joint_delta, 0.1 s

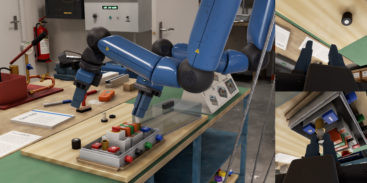R joints -37 3 100 12 -79 154, 423 97 113, 20 39 -90, -89 45 0, 13. L joints -1 10 101 0 -86 -155, 582 210 164, 42 0 -91, -38 91 -18, 35. Torso joints 774. Base. Camera -200 1155 498, 49 -83 -25, -86 -51 -1

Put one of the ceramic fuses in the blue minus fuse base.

R500498480501522496487 B500500500
